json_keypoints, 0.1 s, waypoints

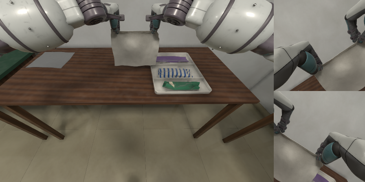R 876 -91 1112, 51 7 -86, 85 10 51, 0, tips 22 49 153, 31 64 155, 6 59 154. L 873 111 1114, 51 -5 -86, -86 9 -51, 0, tips 21 -46 153, 26 -61 154, 6 -58 153. Base. Head 0 49. Camera 233 0 1321, 66 0 -75, 0 -100 0
{"right": {"points": [814.8, -99.3, 1215.2, 867.1, -91.8, 1107.0, 884.2, -89.8, 1117.2], "thumb": [22.0, 49.3, 153.2], "index": [30.6, 63.5, 155.1], "middle": [6.2, 59.3, 154.2]}, "left": {"points": [812.0, 117.0, 1217.4, 864.4, 111.7, 1109.2, 881.5, 110.0, 1119.4], "thumb": [20.8, -46.0, 152.9], "index": [25.9, -61.0, 154.0], "middle": [5.8, -57.9, 153.2]}, "base": [0.0, 0.0, 0.000], "head": [0.003, 0.849]}

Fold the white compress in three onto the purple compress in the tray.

{"right": {"points": [838.4, -131.1, 1219.6, 891.6, -123.3, 1111.8, 908.9, -121.3, 1122.5], "thumb": [23.0, 61.4, 149.1], "index": [29.6, 54.6, 151.1], "middle": [6.2, 56.3, 152.2]}, "left": {"points": [834.9, 85.9, 1221.7, 888.6, 80.9, 1114.1, 905.6, 79.2, 1124.5], "thumb": [23.5, -69.3, 144.7], "index": [29.1, -44.1, 147.3], "middle": [6.4, -53.0, 150.7]}, "base": [0.0, 0.5, 0.000], "head": [0.004, 0.848]}
